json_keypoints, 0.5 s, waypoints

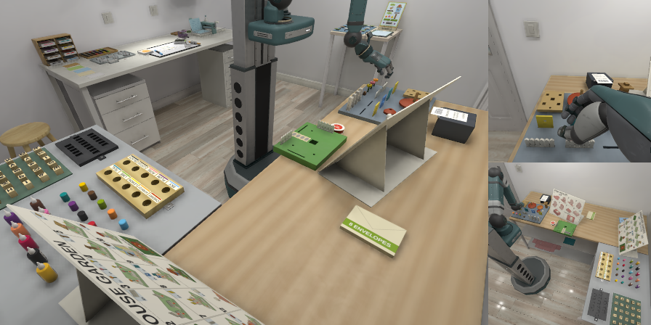R 505 264 918, 14 60 -79, 98 -22 0, 14, tips 15 32 125, 24 61 126, 7 62 126. Base. Camera 925 -1061 1357, -57 54 -62, 70 72 -2
{"arm": {"points": [488.1, 191.7, 1012.7, 487.9, 267.7, 918.3, 521.2, 260.3, 918.4], "thumb": [14.7, 32.2, 124.8], "index": [23.7, 61.0, 125.7], "middle": [6.6, 61.5, 125.7]}, "base": [0.0, 0.0, 0.000]}

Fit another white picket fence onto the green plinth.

{"arm": {"points": [489.0, 192.4, 1012.3, 488.1, 268.3, 917.8, 521.7, 261.1, 917.9], "thumb": [14.7, 31.4, 124.9], "index": [23.6, 61.3, 125.6], "middle": [6.6, 62.2, 125.7]}, "base": [36.1, 1.8, 0.117]}
